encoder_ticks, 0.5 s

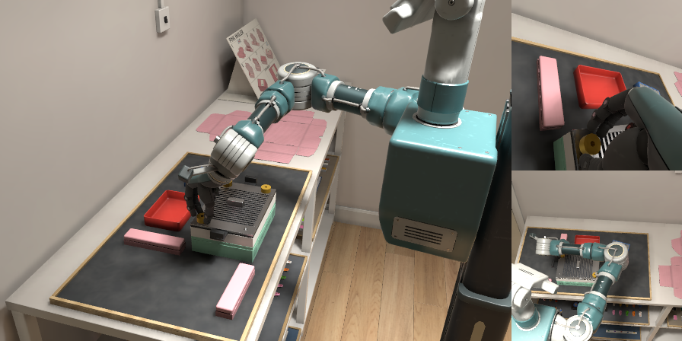R joints 91 17 -98 108 56 -100 118, 510 38 114, 0 1 -100, 88 -47 0, 28, tips 16 25 124, 24 68 125, 7 68 125, -10 40 66, -21 39 60. Torso joints 648. Base. Camera 21 855 743, 35 -81 -48, -91 -41 2
3087,2239,933,3272,2687,911,3394,28,16,25,124,24,68,125,7,68,125,-10,40,66,-21,39,60,648,0,0,2048

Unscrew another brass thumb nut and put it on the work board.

3093,2210,925,3242,2723,869,3464,7,15,28,124,24,59,125,7,67,125,-10,40,66,-21,39,60,647,0,0,2048
